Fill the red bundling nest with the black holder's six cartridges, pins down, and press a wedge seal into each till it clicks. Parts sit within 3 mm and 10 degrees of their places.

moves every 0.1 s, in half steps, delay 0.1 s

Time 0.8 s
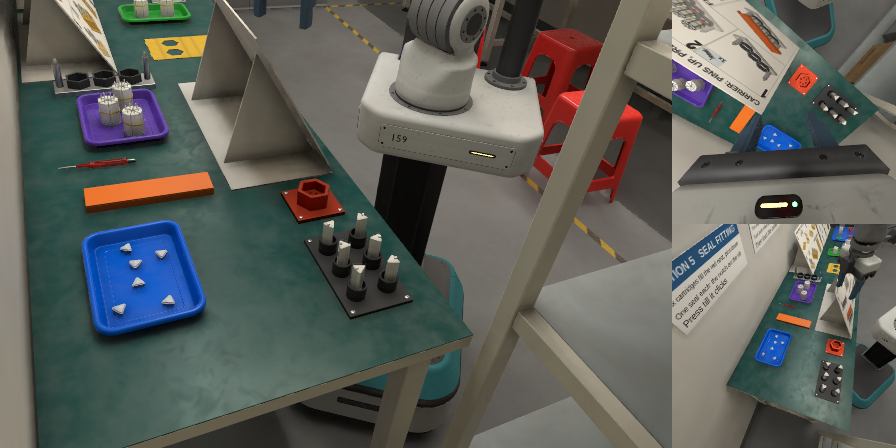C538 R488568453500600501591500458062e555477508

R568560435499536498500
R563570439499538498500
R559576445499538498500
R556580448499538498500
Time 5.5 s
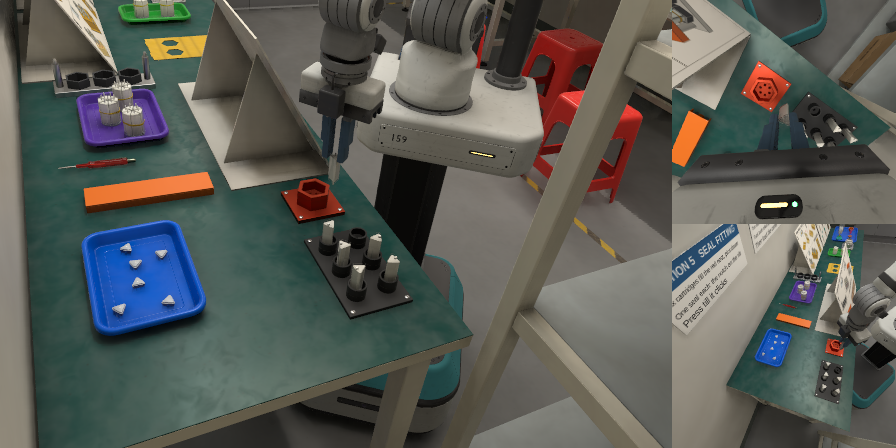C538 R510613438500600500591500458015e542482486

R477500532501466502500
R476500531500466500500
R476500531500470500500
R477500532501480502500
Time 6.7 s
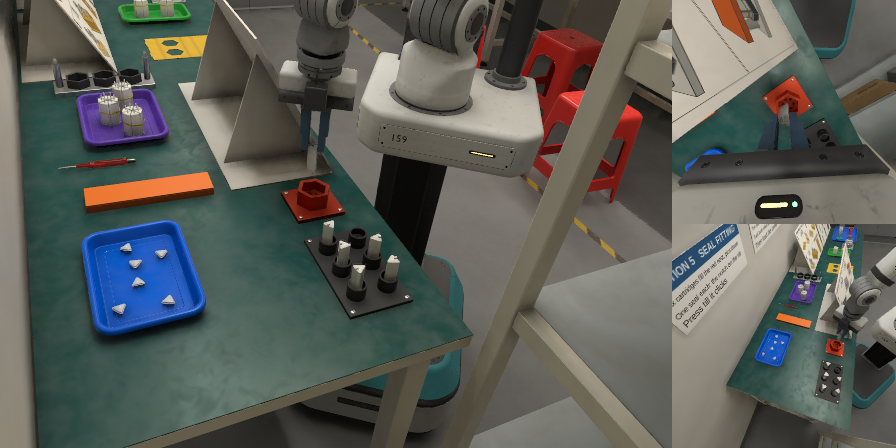C538 R502618449500600500599500490015e538482489

R501536502
R500534500
R500528500
R500522500
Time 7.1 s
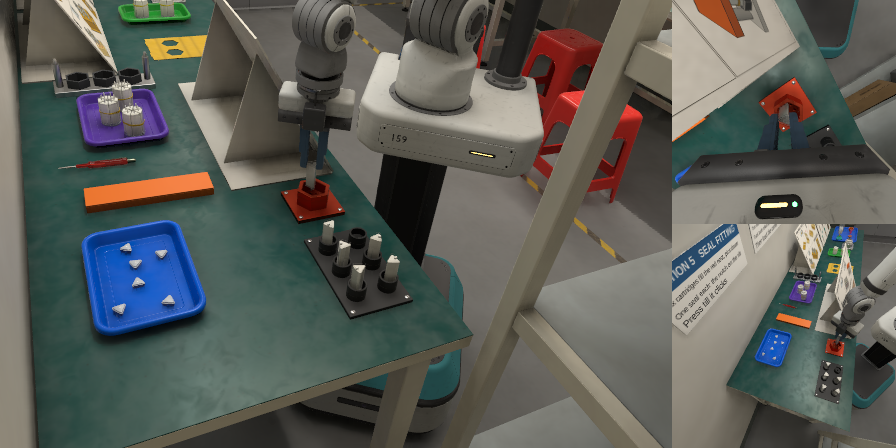C538 R502625449500600500599500490015e533485483

R500512500
hold
R500500500
hold
R500500500500500500510
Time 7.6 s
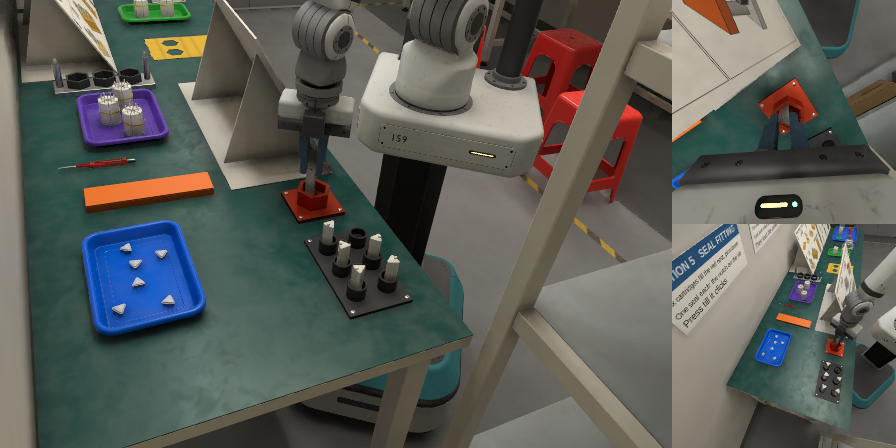C538 R502628449500600500599500490015e530486480

hold
hold
hold
R500496500
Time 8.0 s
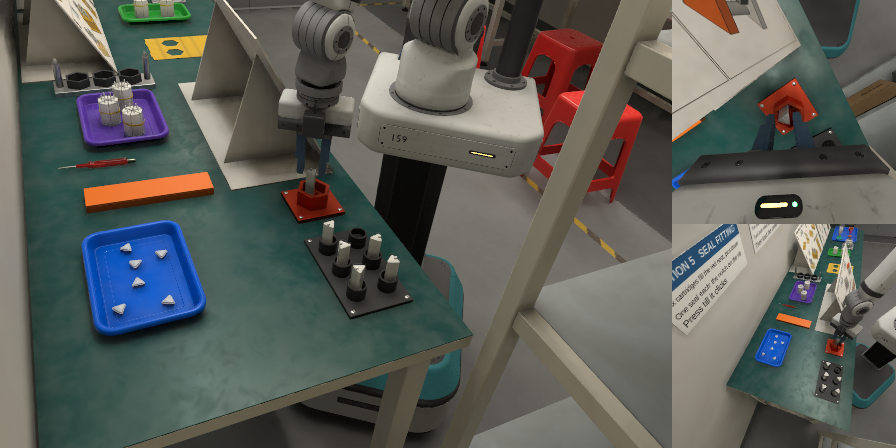C538 R502628449500600500599500490025e530486480

R502480496
R504464483500498500500
R516466450500496500500
R525480418500492500500
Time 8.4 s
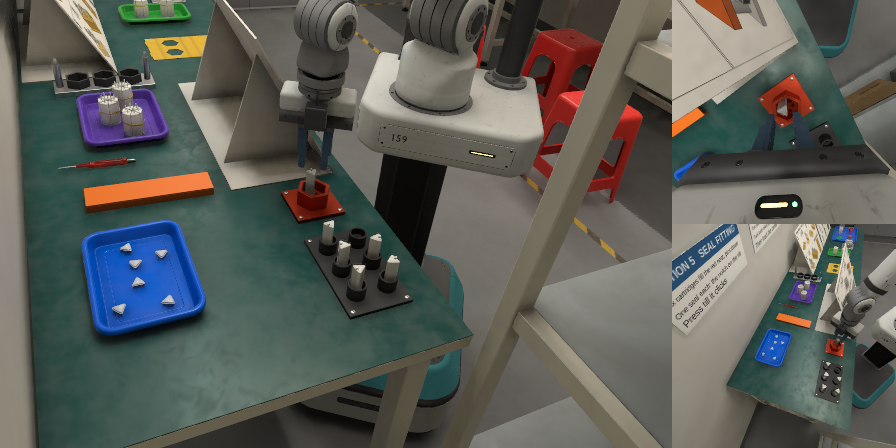C538 R503624447500600500600500490025e533484483

R528494400500488500500
R528498400500488500500
R530500402500488500500
R530502402499488498500
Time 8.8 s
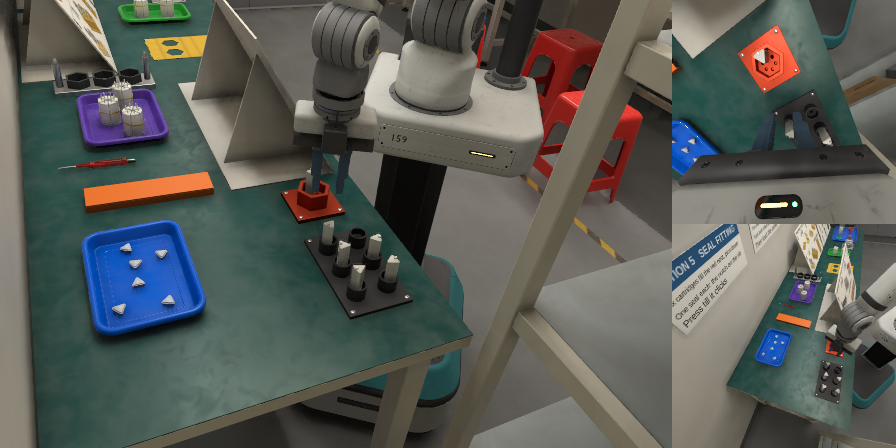C538 R509621425499600501600501499025e536487474

R526506413499490498500
R520510431499492498500
R514518452497494500500
R508526469
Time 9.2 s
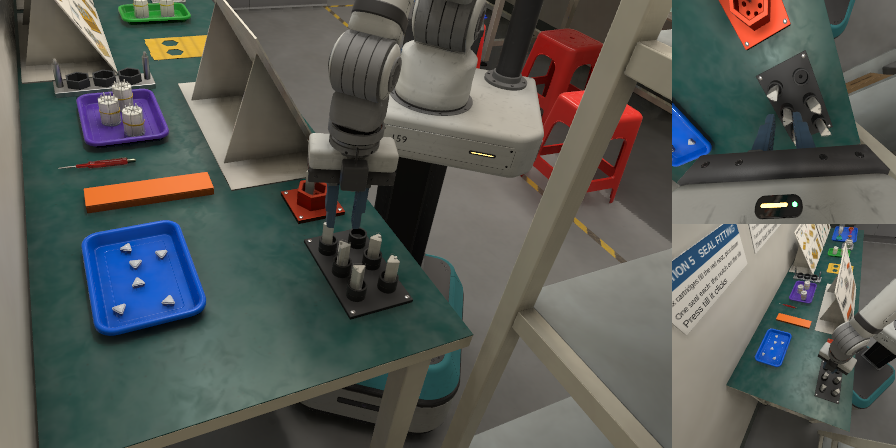C538 R514623408500600500600500506025e537492463

R504528486500498500500
R502524496
R500514500
hold
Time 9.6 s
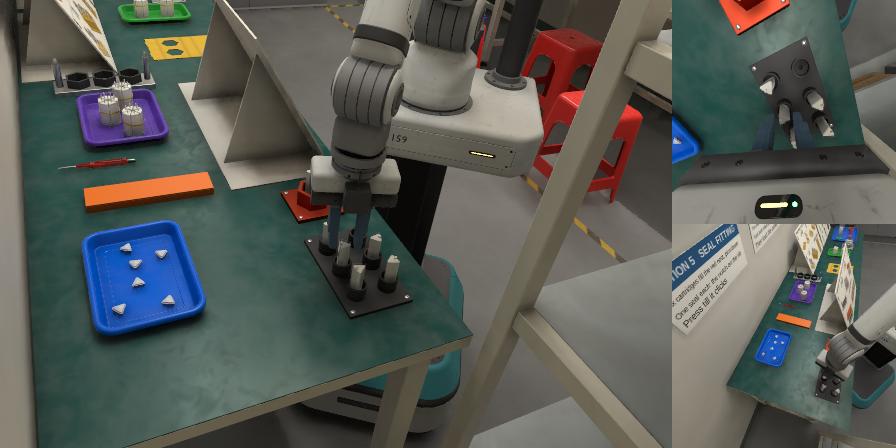C538 R515628405500600500600500507025e536495457

hold
R500500500500500500488
hold
hold
hold
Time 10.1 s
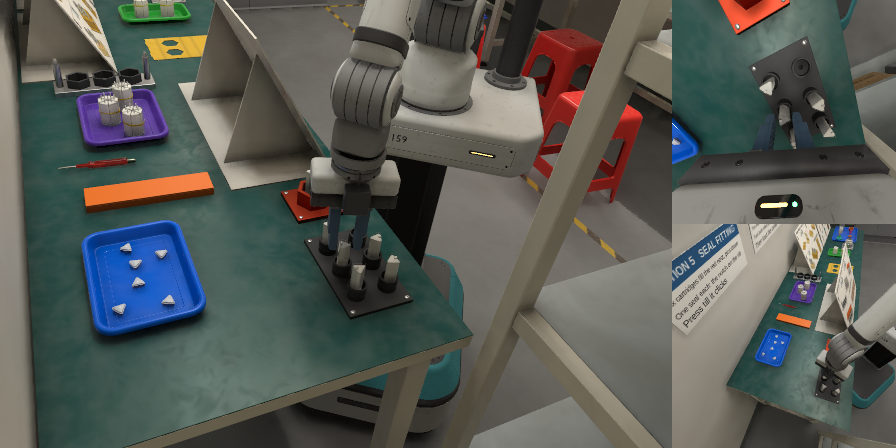C538 R515628405500600500600500507019e536496457

R500496500500500500496
R500476500
R498452504
R492430522500504500500
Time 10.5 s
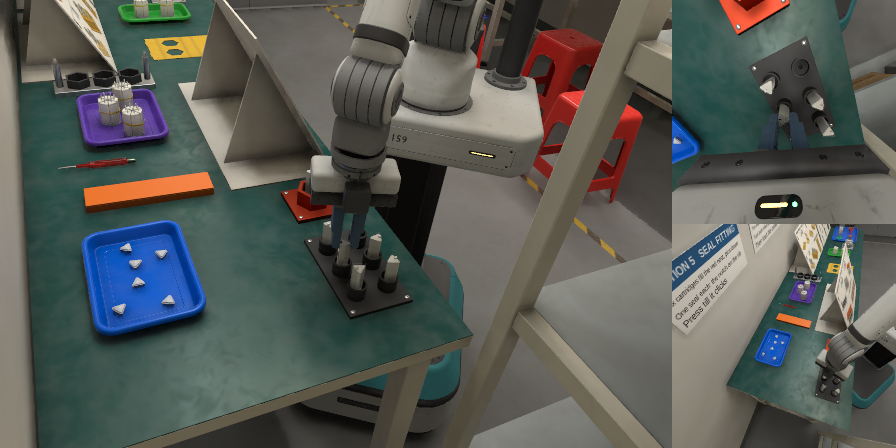C538 R515626405500600500600500507015e537495458

R486424543500508500500
R477448569500510500500
R468478590500512500500
R463496599500512500500
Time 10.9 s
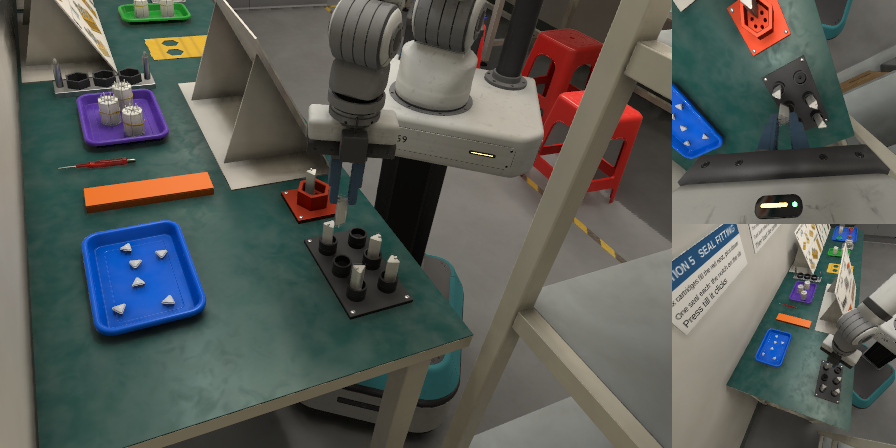C538 R512613414500600500600500502015e540487472

R463500599500512500500
R465500598503512500500
R468500592503512500500
R474500572
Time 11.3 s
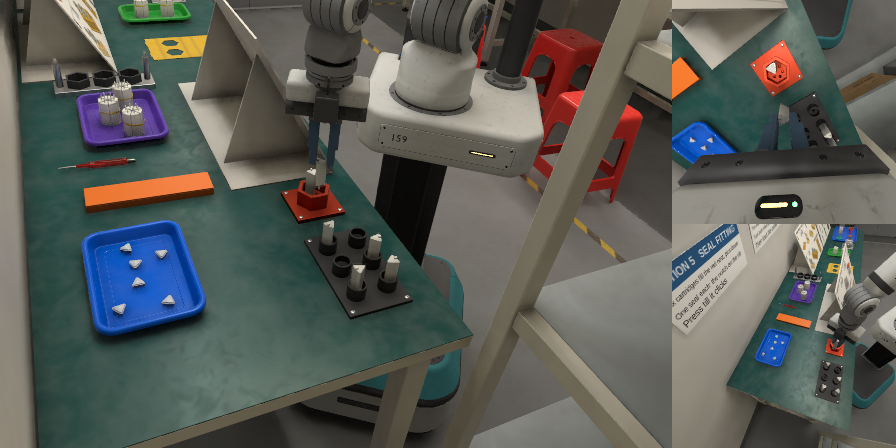C538 R504612435500600499600500493015e539483484

R482500550501502502500
R489502525
hold
R500500500
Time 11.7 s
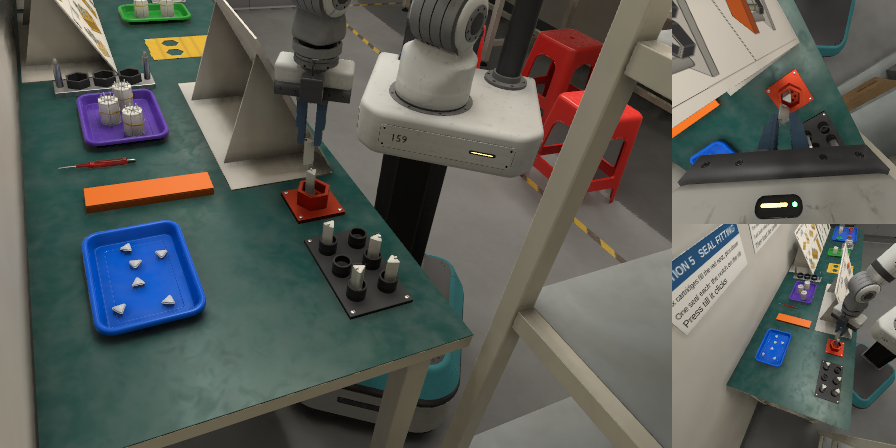C538 R500612446500600500599500490015e540481490

hold
R500502500
R499518498
R500534497
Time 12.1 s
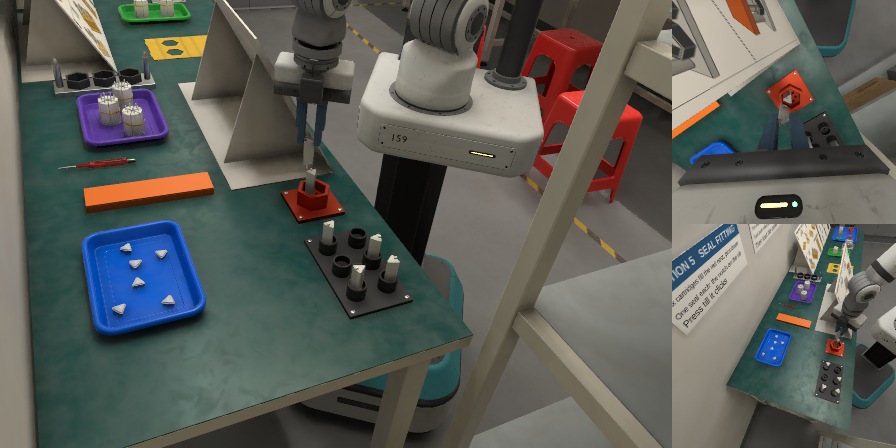C538 R500613446500600500599500490015e539481490

R503540497
R506538500
R504536502
R503530500
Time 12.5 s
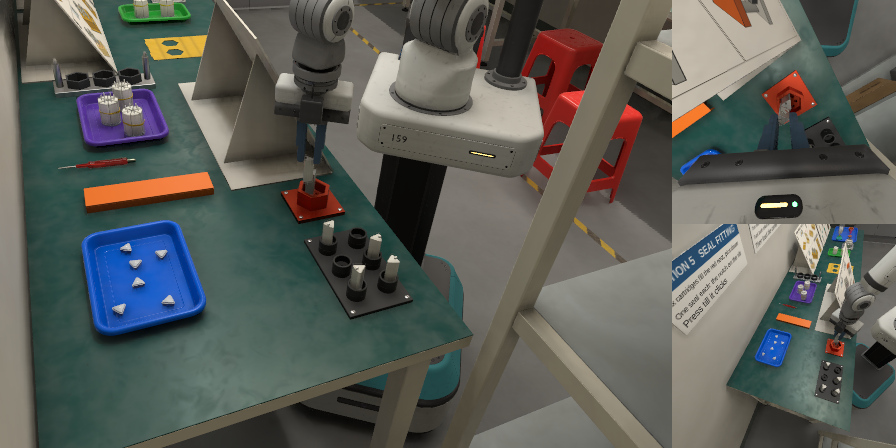C538 R501621446500600500599500490015e535484484

R500524500
R500516500
R500508500
hold
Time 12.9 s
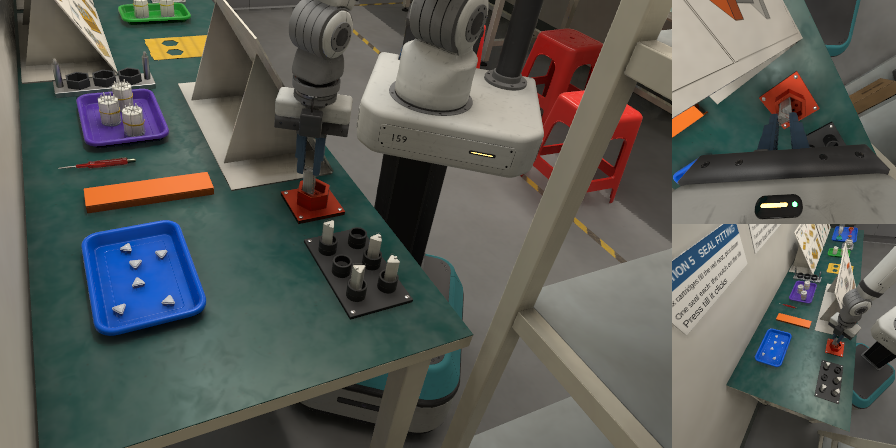C538 R501626446500600500599500490015e531486480

hold
hold
R500500500500500500510
R500500500500500500509
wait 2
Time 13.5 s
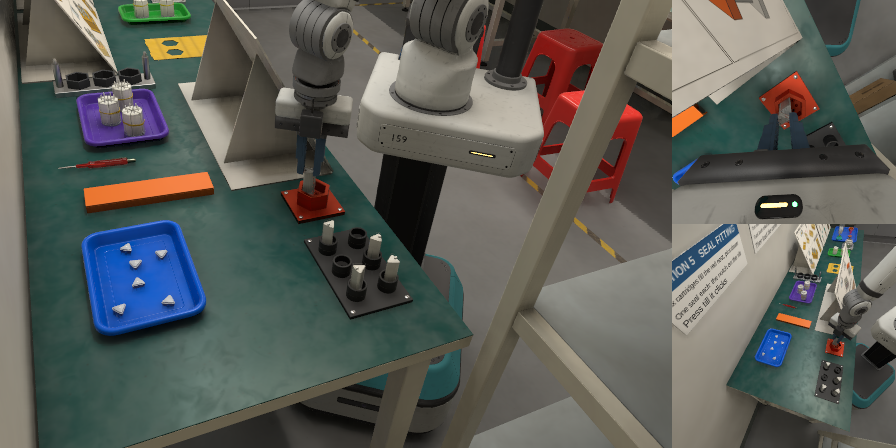C538 R501626446500600500599500490017e531486480

R500496500
R502482493
R507468481500502500500
R518474450500508500500
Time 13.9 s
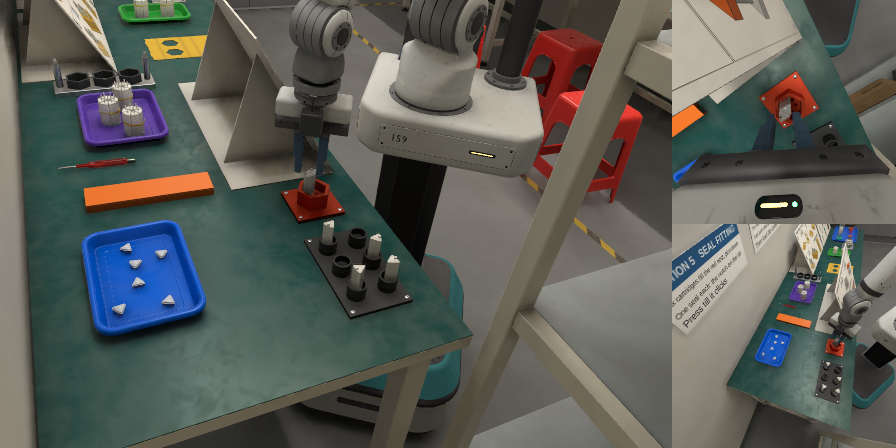C538 R501625446500600500599500490024e532485481

R528488422500514500500
R532498405500518500500
R533500402499520498500
R534498404499520498500
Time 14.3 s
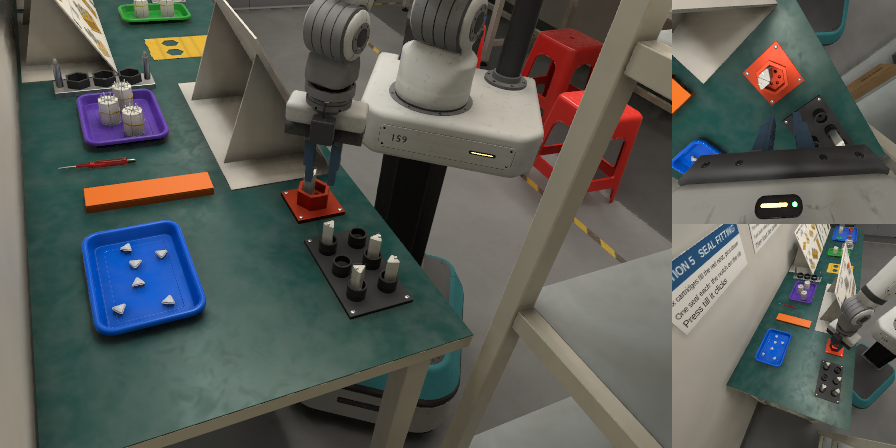C538 R506621433499600500598501483024e536486476

R534500404499522498500
R534502404499522498500
R534502406499520498500
R528504419498516501500
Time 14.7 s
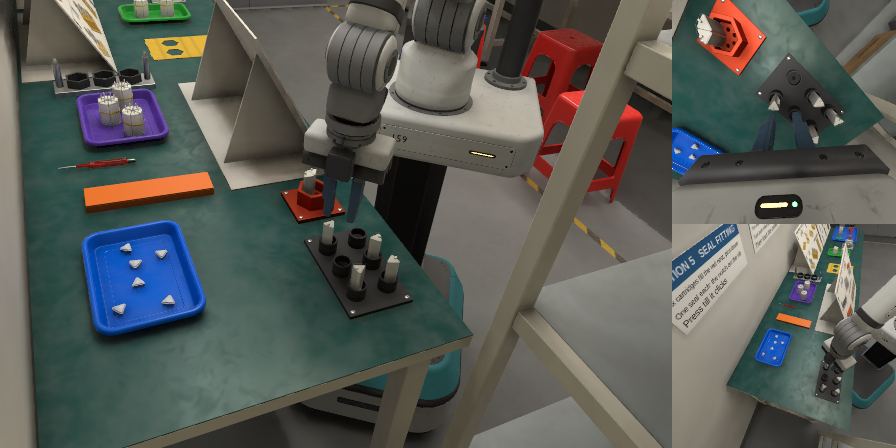C538 R513621412500600501594500467024e538491464

R522508437498512501500
R515518456499508498500
R510528471499504498500
R504530486
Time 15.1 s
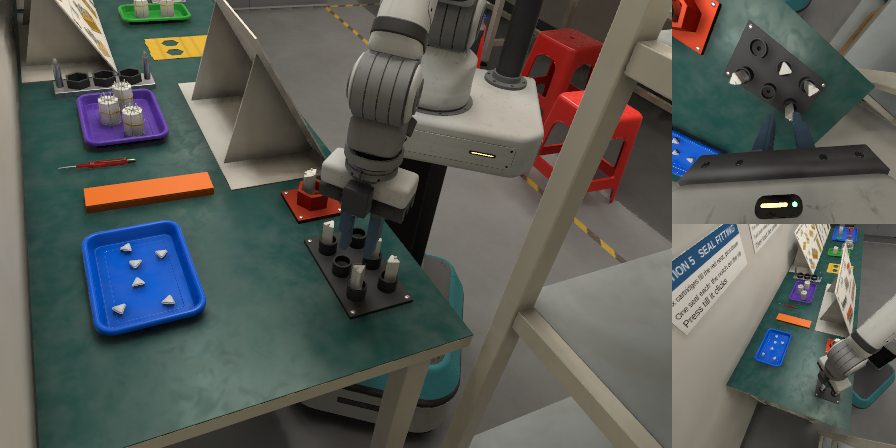C538 R519623395500600501590500456024e539496455

R500524497
R500514503
hold
hold
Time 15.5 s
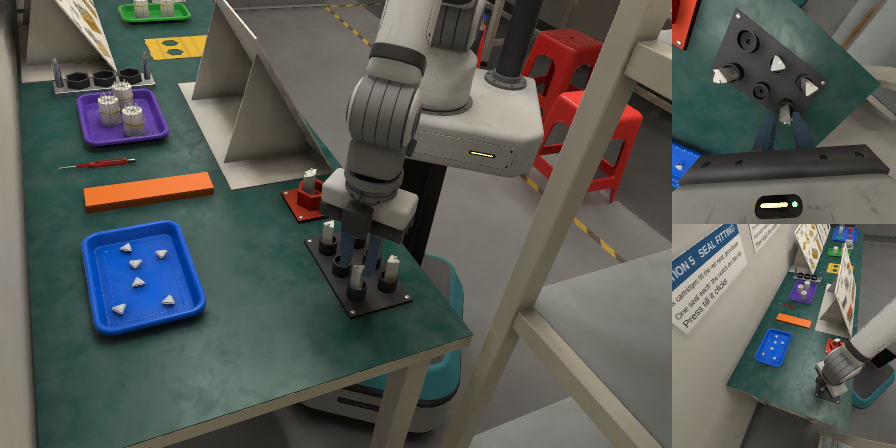C538 R520628394500600500590500456024e538499451

R500498500
hold
hold
R502500499500500500488
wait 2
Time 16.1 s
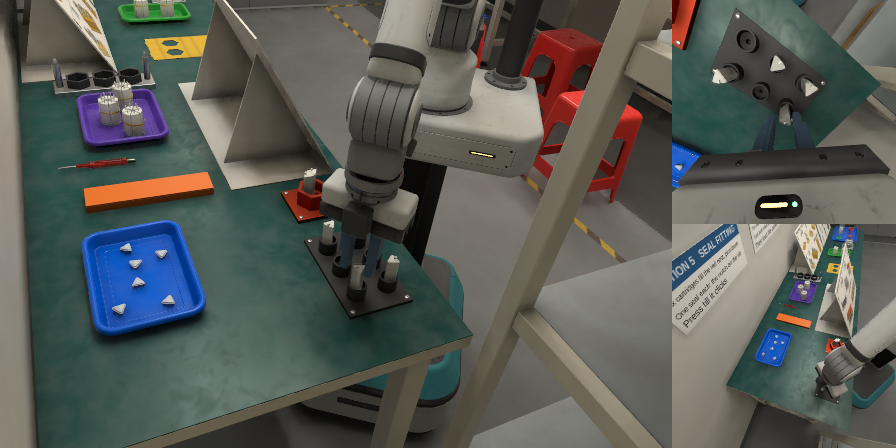C538 R520628394500600500590500456022e538499451

hold
hold
R500496500500500500496
R500478500
R500454503
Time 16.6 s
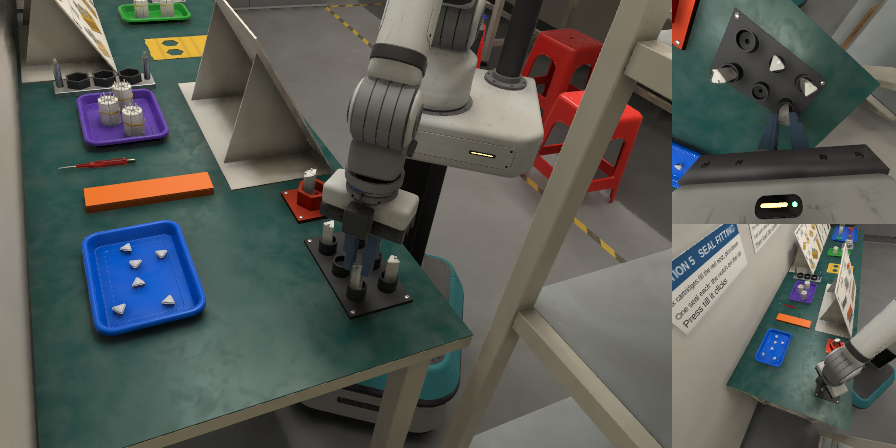C538 R520628394500600500590500456015e538499451

R494432518500496500500
R485426538500492500500
R476448565500486500500
R470476585500482500500
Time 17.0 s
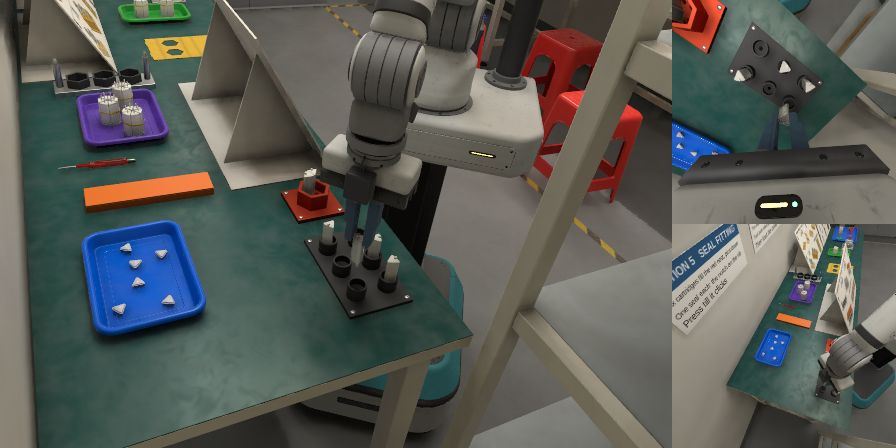C538 R519618396500600500591500458015e540492461

R464494593503480500500
R463498596503478500500
R463500596501478502500
R465500598501480502500
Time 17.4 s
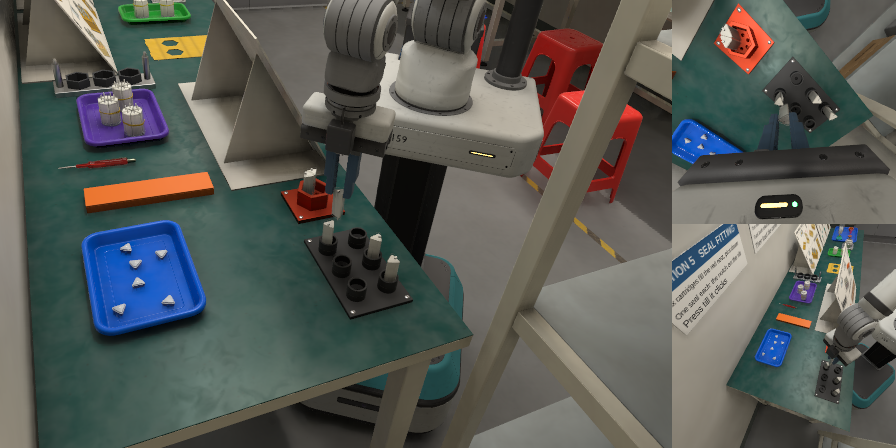C538 R512612414500600500596500471015e539486474

R465500595500482500500
R466500586500484500500
R474500566501488502500
R483500545
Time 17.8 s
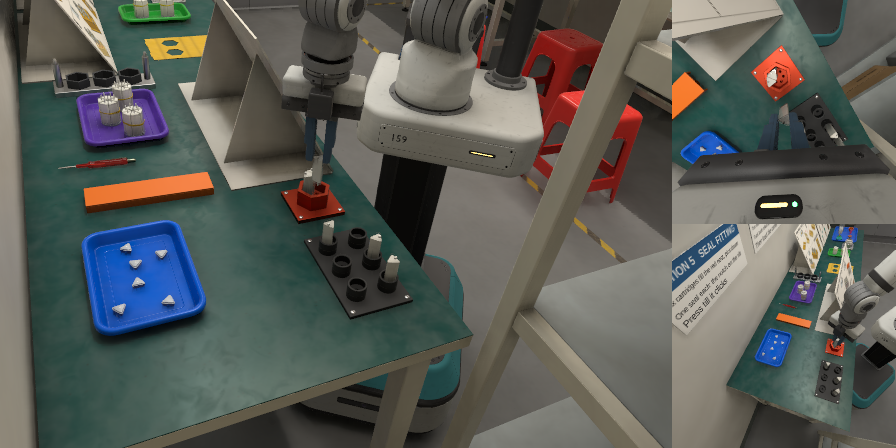C538 R503612437500600499599499486015e539482485

R492500522
hold
R500500500
hold
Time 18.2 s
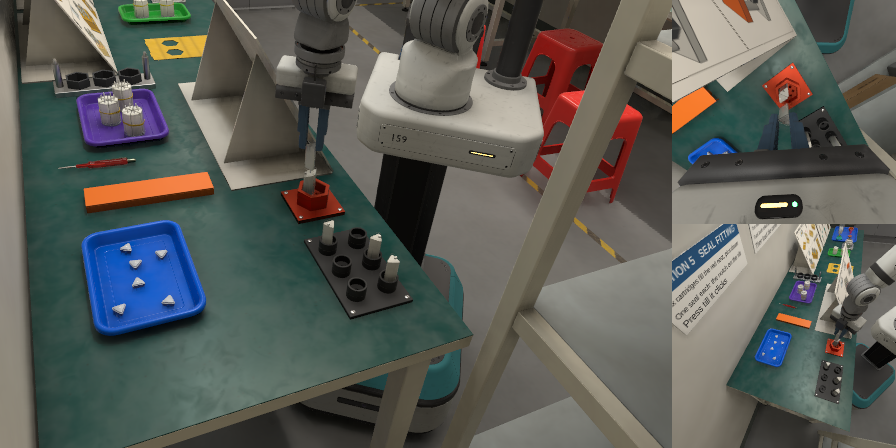C538 R501612443500600500599500489015e539482488

R500502500
R499518498
R500534497500498500500
R501542502
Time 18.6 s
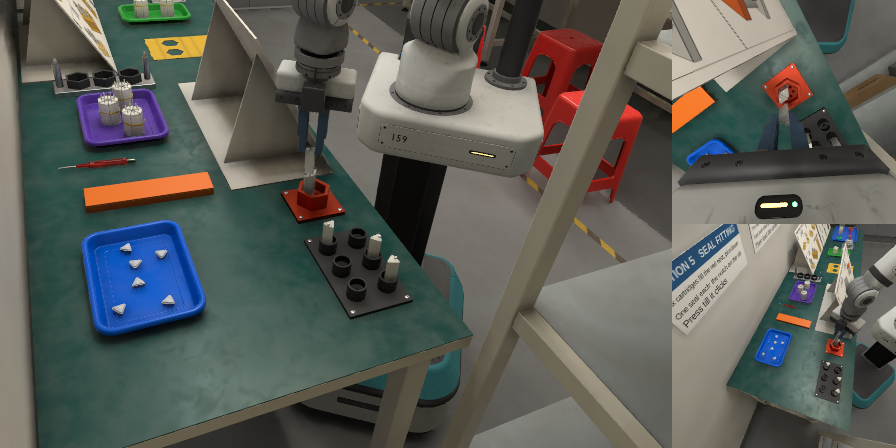C538 R501615443500600500599500489015e538482487

R502540506
R502532506
R501528502
R500522500
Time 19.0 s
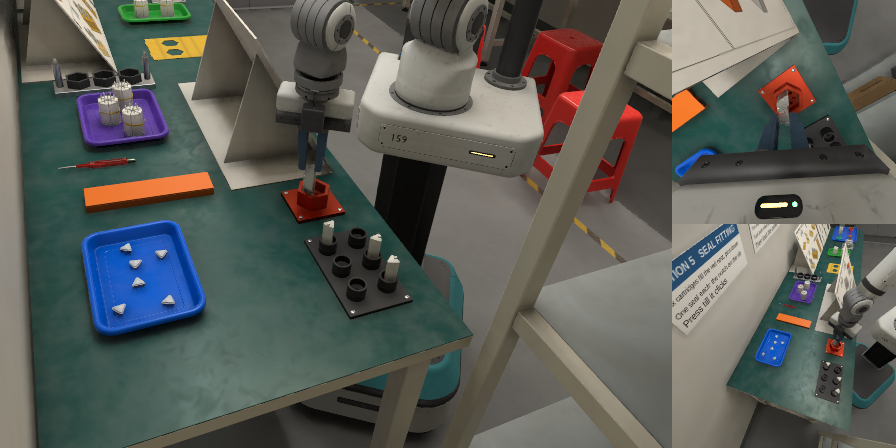C538 R502623444500600500599500490015e533485482

R500516500
R500508500
hold
hold
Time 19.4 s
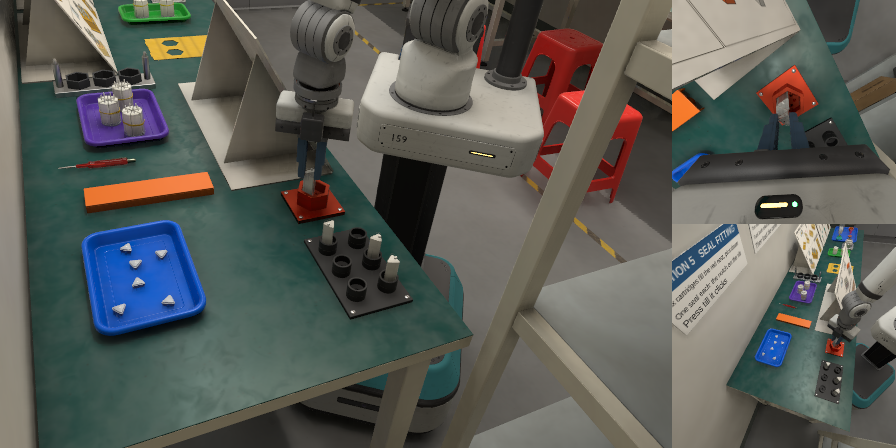C538 R502626444500600500599500490015e531486479

hold
R500500500500500500510
hold
hold
hold
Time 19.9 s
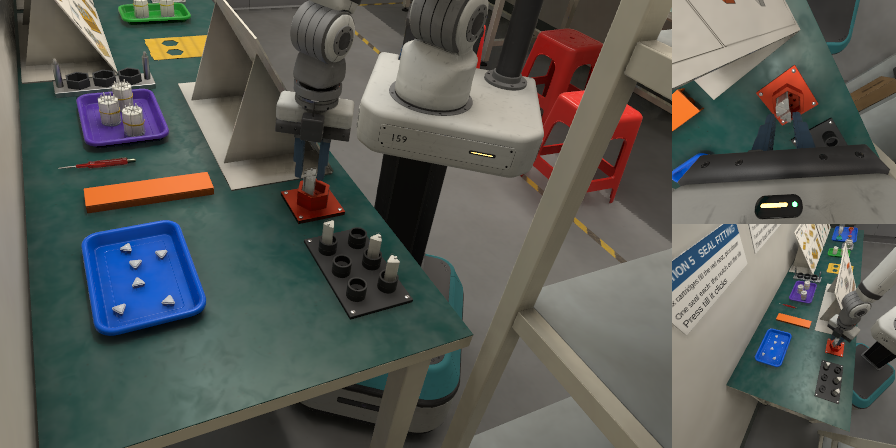C538 R502626444500600500599500490025e531486479

R503490497
R506474492
R518470472500504500500
R539480444500510500500
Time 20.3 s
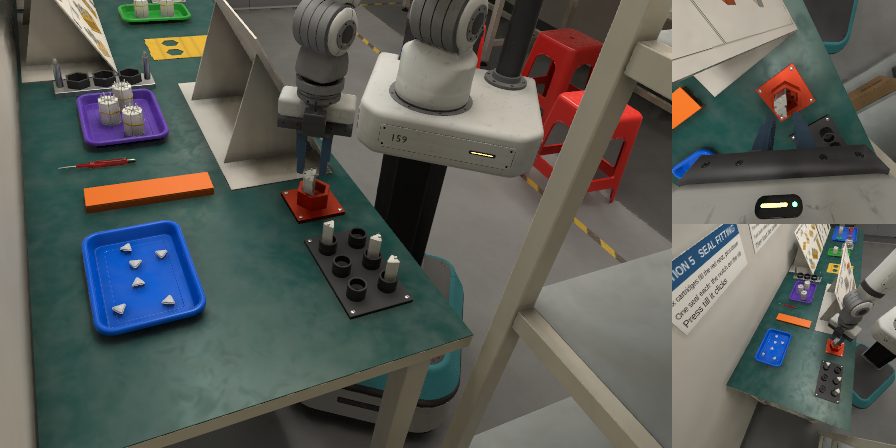C538 R503623442500600500599500489025e533485480

R552492422500516500500
R557498415500520500500
R557500415499520498500
R557500415499520498500
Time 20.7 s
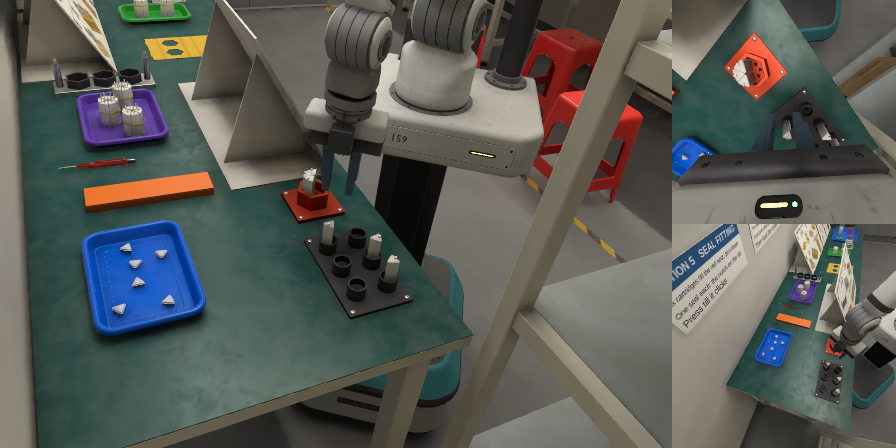C538 R512621428499600500598501479025e538486475

R557500415499522498500
R557500415499522498500
R551502423499518498500
R542508438499514498500
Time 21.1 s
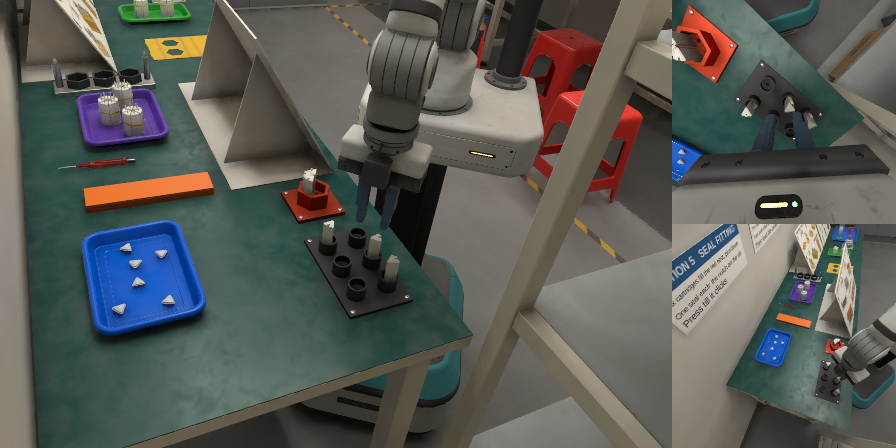C538 R526621408499600500592501462025e543489465

R532514455499510498500
R521524469499506498500
R511530483
R505528493
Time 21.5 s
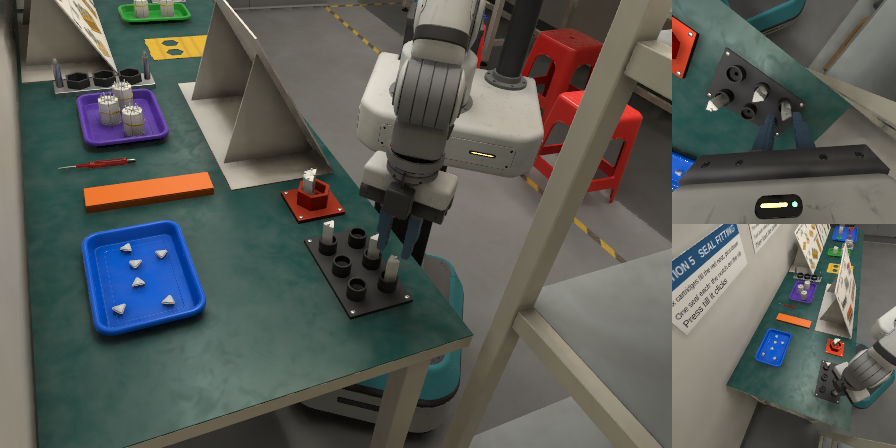C538 R532624399500600500590500456025e545494457

R502518499
hold
hold
hold
R500500500500500500488
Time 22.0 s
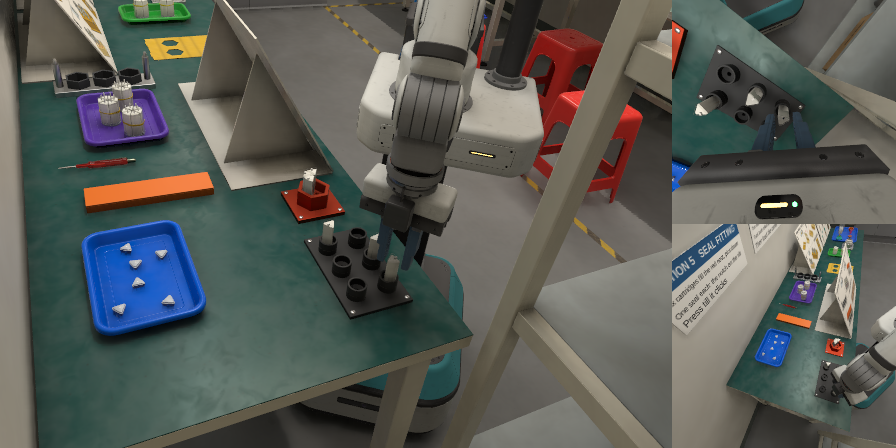C538 R533628399500600500590500456025e545496454

hold
hold
hold
R500486500500500500496
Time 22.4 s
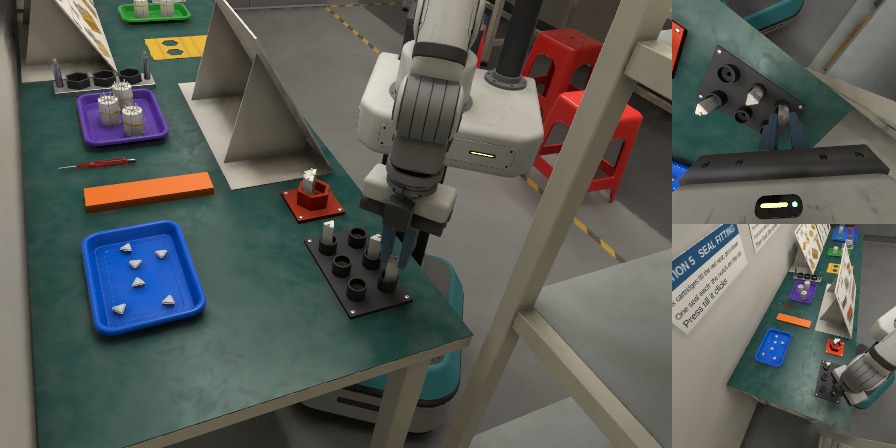C538 R533628399500600500590500456015e545496454

R500462500
R493440511500498500500
R483424530500494500500
R471436556500488500500
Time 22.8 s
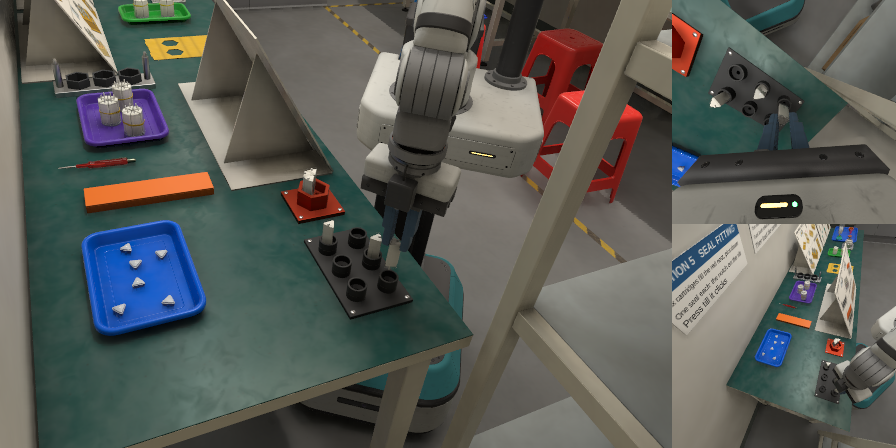C538 R532619400500600500590500457015e546492459

R462466579501482502500
R454490591501480502500
R451498597501480502500
R452500598501480502500
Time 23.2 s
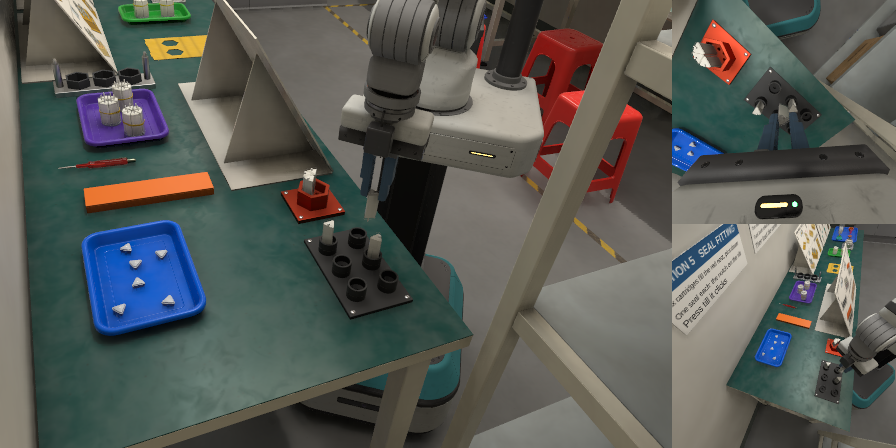C538 R524612415500600500595500468015e545485474

R452500598503480500500
R451500594503480500500
R452500592501482502500
R460500580501486502500
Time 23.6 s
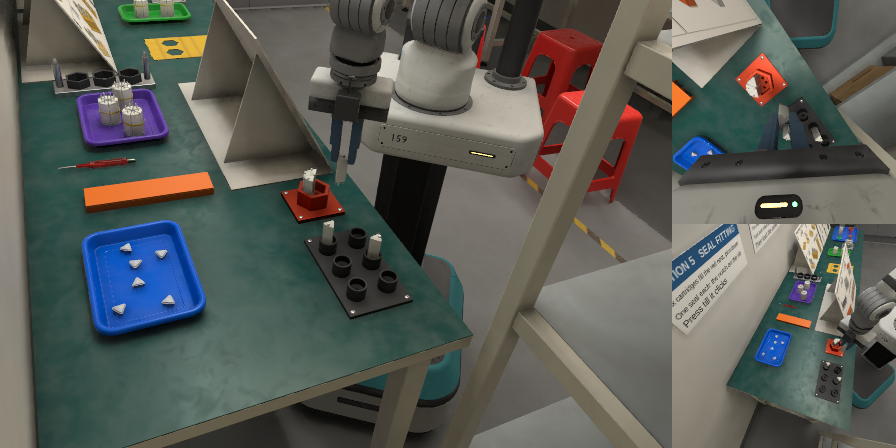C538 R514612436500600500598500482015e543481486

R471500559
R481500534
R492502515
hold
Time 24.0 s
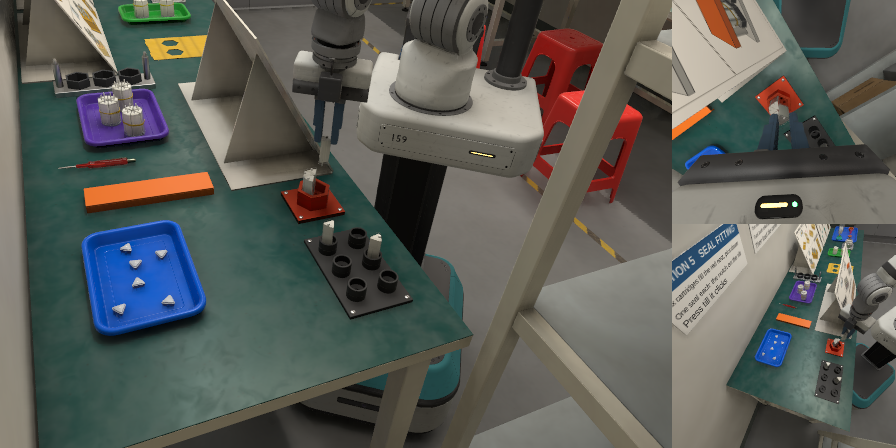C538 R507612449500600500599500488015e543480493

hold
hold
R500518500
R500536497
R498542494
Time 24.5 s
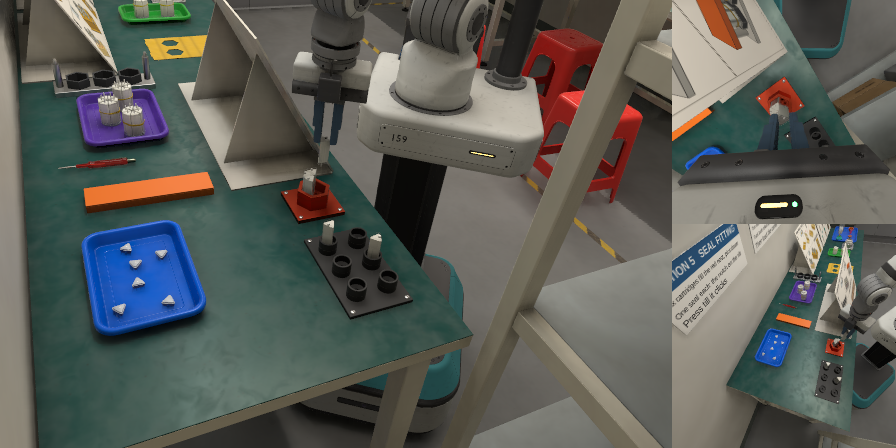C538 R507614449500600500599500488015e542480492

R496538495
R496534498
R497528500
R500522500
